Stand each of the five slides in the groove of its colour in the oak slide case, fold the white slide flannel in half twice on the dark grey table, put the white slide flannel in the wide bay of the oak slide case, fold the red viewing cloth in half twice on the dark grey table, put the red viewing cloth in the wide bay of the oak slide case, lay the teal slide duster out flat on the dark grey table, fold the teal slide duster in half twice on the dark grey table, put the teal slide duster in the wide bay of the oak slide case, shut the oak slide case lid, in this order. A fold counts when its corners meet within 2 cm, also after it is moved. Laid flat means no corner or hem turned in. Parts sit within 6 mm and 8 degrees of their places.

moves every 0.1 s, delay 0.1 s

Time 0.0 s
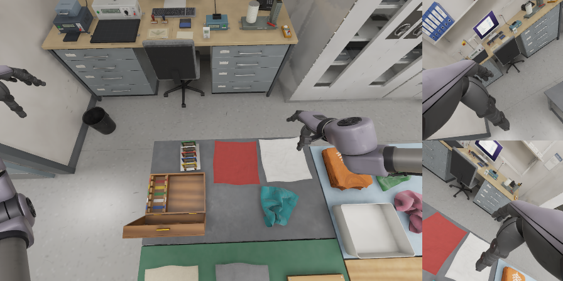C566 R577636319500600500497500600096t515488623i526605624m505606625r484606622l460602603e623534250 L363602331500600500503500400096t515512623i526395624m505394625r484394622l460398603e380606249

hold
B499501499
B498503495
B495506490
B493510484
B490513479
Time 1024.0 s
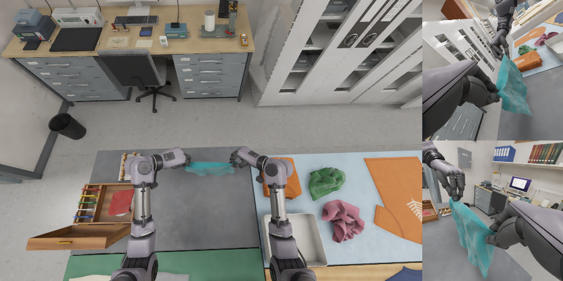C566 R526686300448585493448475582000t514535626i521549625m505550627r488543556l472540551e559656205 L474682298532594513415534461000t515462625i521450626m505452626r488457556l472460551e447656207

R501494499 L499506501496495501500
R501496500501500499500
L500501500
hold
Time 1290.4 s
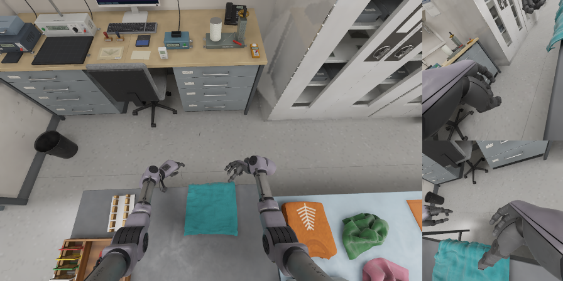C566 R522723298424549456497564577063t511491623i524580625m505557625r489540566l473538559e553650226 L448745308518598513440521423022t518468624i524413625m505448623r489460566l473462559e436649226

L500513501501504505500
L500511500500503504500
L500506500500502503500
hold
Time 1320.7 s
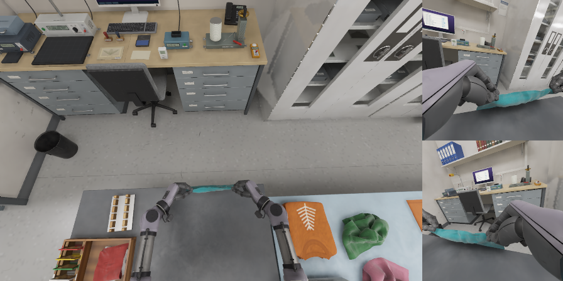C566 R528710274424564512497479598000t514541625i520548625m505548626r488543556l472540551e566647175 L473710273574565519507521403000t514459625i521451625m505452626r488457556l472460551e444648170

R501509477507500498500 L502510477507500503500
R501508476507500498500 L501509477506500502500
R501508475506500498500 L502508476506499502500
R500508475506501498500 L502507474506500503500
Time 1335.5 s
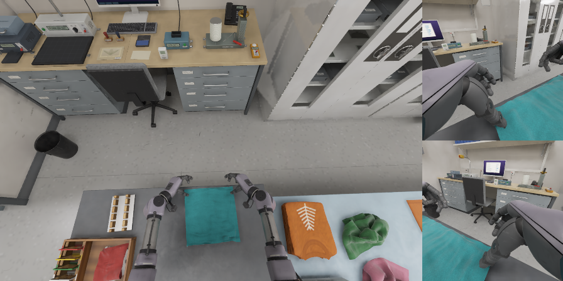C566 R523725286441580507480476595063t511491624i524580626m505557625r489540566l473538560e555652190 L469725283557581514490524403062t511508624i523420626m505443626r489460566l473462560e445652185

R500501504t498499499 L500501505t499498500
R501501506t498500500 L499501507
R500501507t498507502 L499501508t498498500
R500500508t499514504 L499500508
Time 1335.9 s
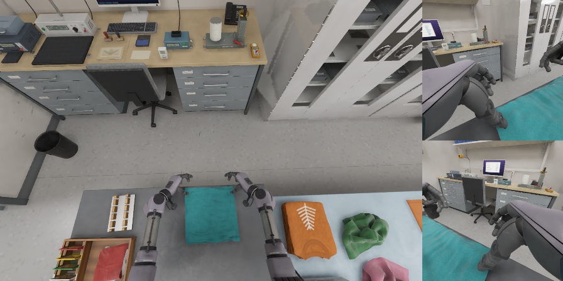C566 R523726287440580507480477595067t512487622i524580626m505557625r489540566l473538560e555652192 L468725285557581514490523403063t512509623i523420626m505443626r489460566l473462560e445652187

R500500507t499515504 L499500508
R501501507 L499500509t498497501
R500500508t498498499 L499501509
R500500507t497494498 L499501508
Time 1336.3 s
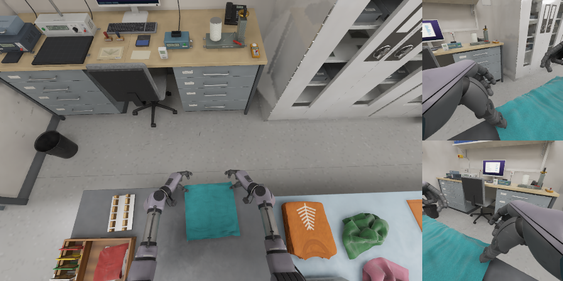C566 R523726291440580507480476595054t512500626i524580626m505557625r489540566l473538560e556652195 L468725289557581514490524403062t511509624i523420626m505443626r489460566l473462560e444652190

R500501505t497491497 L499500506
R501501504t496487496 L500500505
R501501503t496487495 L500501503t498499500
Rt496489496 L500501502
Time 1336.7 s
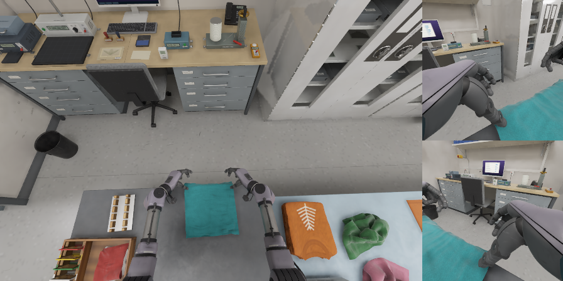C566 R523725293440580508480476595065t511489623i524580626m505557625r489540566l473538560e556653197 L467725292557581514490524403062t511508624i523420626m505443626r489460566l473462560e444653192

Rt497495498 Lt498500500
Rt498503501 Lt498499500
Rt499510503
Rt499512504
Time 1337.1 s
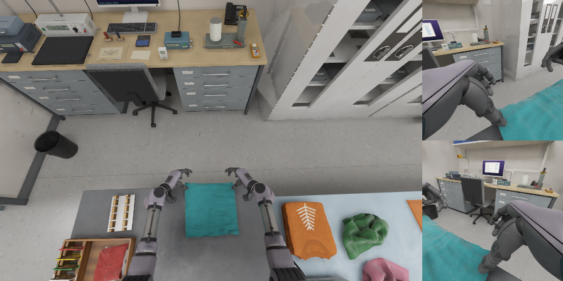C566 R523726293440580507480476595070t510484621i524580626m505557625r489540566l473538560e556653198 L467725292557581514490524403062t511509624i523420626m505443626r489460566l473462560e444653193

R500500500t499512504 Lt498498500
R499499500t499511503 Lt498497501
Rt499510502
Rt499504501
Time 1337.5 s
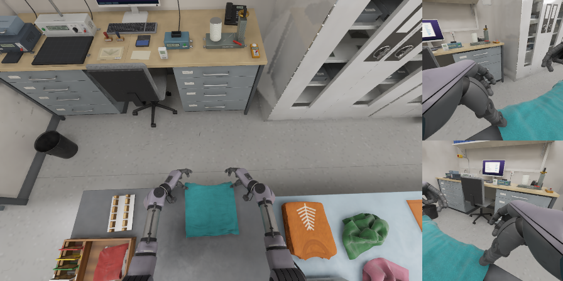C566 R523725293441580507480476595057t510497625i524580626m505557625r489540566l473538560e556653197 L467725292557581514490524403062t511509624i523420626m505443626r489460566l473462560e444653193

R500499500t499496499 L500499500t498499500
R500498500t498488497 L501498500
R500496499 L501496500
R500495499t499496499 L500494500t499501500
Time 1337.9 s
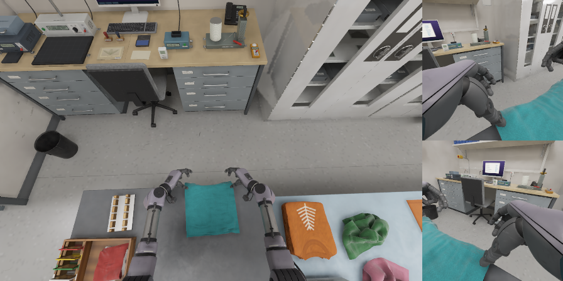C566 R523725293440580508480476595062t509492624i524580626m505557625r489540566l473538560e556653197 L467725292557581514490524403061t510507624i523420626m505443626r489460566l473462560e444653192

R500497499 Lt499502500
Rt500502501
hold
hold
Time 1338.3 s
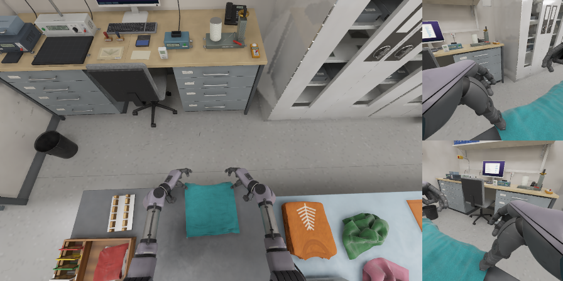C566 R523724293440580508480476595063t509490623i524580626m505557625r489540566l473538560e555653196 L467723292557581514490524403063t509509623i523420626m505443626r489460566l473462560e444653192

hold
hold
hold
hold
Lt500499501
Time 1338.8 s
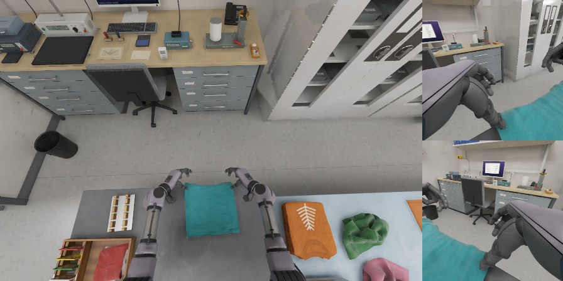C566 R523724293440580508480476595063t509491623i524580626m505557625r489540566l473538560e555653196 L467723292557581514490524404062t509509623i523420626m505443626r489460566l473462560e444653192

R500501501498501500500 L500500500498500499500t500499501
R501503502493502500500 L499502502493499498500t500500501
R501504503488502501500 L498504504489497498500t500501500
R501504504487502501500 L499504505487497497500
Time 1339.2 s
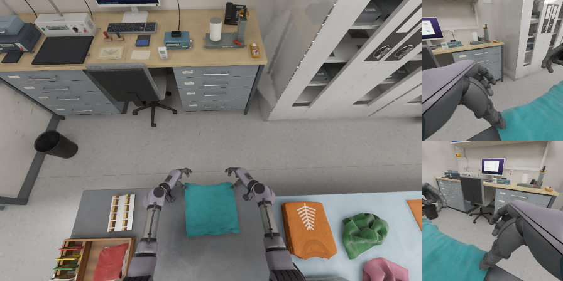C566 R523724293440580505481480596063t509491623i524580626m505557625r489540566l473538560e555653197 L467724292558580511491520402062t509508624i523420626m505443626r489460566l473462560e444653193

R502505504486503501500 L499505503487497497500
R501506503486503501500 L498506502486497497500
R501506502487503501500 L498505502487497497500
R501506502487503501500 L498505502487497497500
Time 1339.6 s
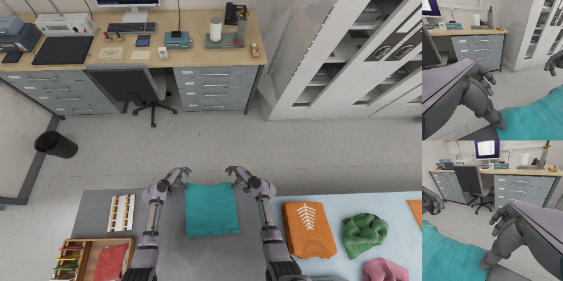C566 R524726294439578491485500599063t509491623i524580626m505557625r489540566l473538560e553653202 L467726293562579498496501400062t509509623i523420626m505443626r489460566l473462560e445653198

R501506501486502501500 L498505502487497498500
R501506502486502501500 L498506502487497498500
R501506501486503501500 L499506502487497497500
R501506500487503501500 L499506500487497497500
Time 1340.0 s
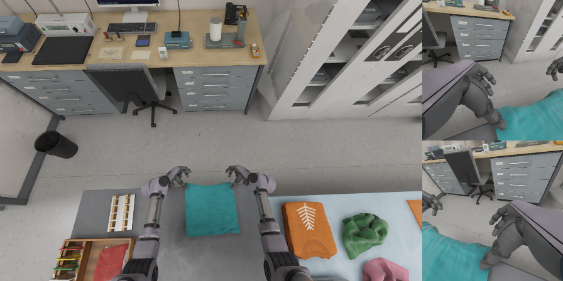C566 R524729294437574478489520597063t509491623i524580626m505557625r489540566l473538560e553653209 L466728293566574486500481402062t509509623i523420626m505443626r489460566l473462560e445653204

R501506500487503501500 L498506499487497497500
R502506500487502501500 L499506500487498497500
R501506500486502502500 L499507500487498497500
R501507499486503501500 L499506500487497497500
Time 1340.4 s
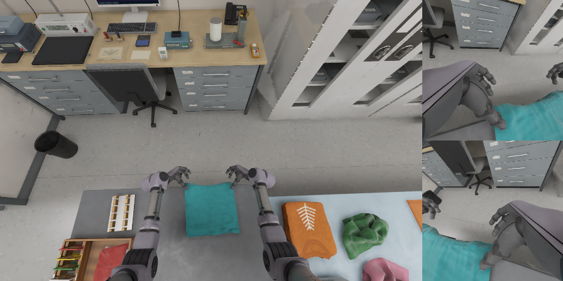C566 R525731294434568468492536593063t509491623i524580626m505557625r489540566l473538560e553652216 L466730293569568476503465406062t509509623i523420626m505443626r489460566l473462560e444652211

R501507498487503501500 L499506498487497497500
R501507497487502501500 L499507497486497497500
R501506498487502501500 L499507498487497498500
R501506497486503501500 L499506497487497498500
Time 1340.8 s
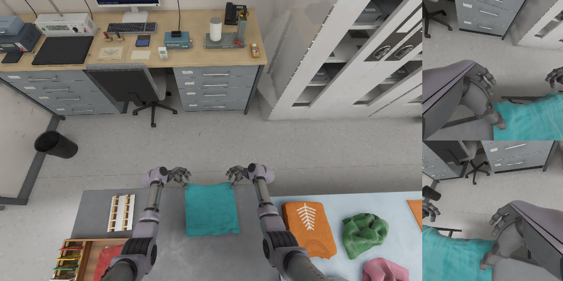C566 R525734292431558456495556582063t509491623i524580626m505557625r489540566l473538560e553651224 L466733292574557465504444417062t509509623i523420626m505443626r489460566l473462560e443651219

R501506496486503501500 L500506495487498497500
R501507495486502501500 L500507494487497497500
R500506496487502501500 L500506495487497497500
R500507495487503501500 L500506493487497497500
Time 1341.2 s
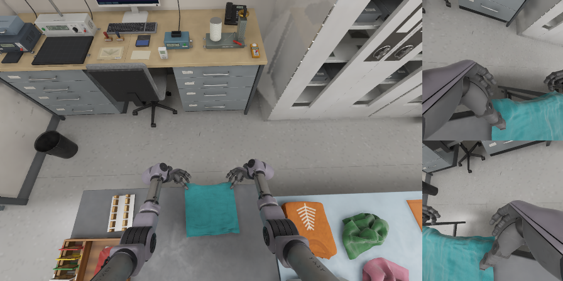C566 R525736290428546448497572569063t509491623i524580626m505557625r489540566l473538560e554648233 L466736290578547459505429430062t509509623i523420626m505443626r489460566l473462560e442649226

R500506494488502501500 L499505494488498498500
R501505494490501501500 L500505494490498498500
R500503497493501500500 L500503496494499498500
R500501498 L500502496
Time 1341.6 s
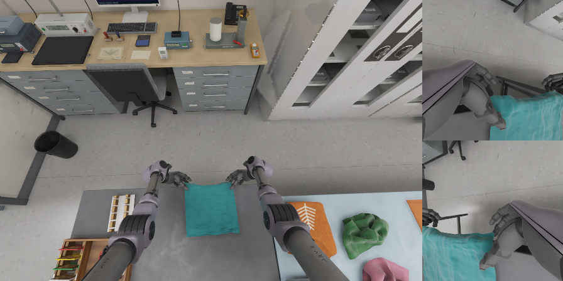C566 R525738287426535443497583555063t509491623i524580626m505557625r489540566l473538560e554643244 L466737287582536455504418444062t509509623i523420626m505443626r489460566l473462560e440645235

R499501497 L500501497499500500500
L501501497
hold
hold
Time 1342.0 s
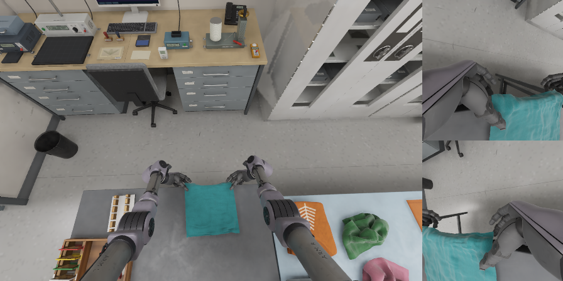C566 R525739287425534443498585553063t509491623i524580626m505557625r489540566l473538559e554642246 L466738286582534454504416446062t509509623i523420626m505443626r489460566l473462560e440645237

hold
R500501499
hold
L501501498
hold
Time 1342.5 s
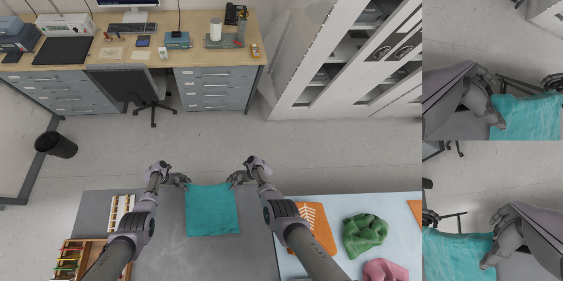C566 R525739287426534442498585553063t509491623i524580626m505557625r489540566l473538559e554642246 L466738286582534454504416446062t509509623i523420626m505443626r489460566l473462559e440645236

hold
R499498499502500501500 L501498498501500500500
R498494499503500501500 L501495498503500500500
R497492497504501500500 L501493498504499500500
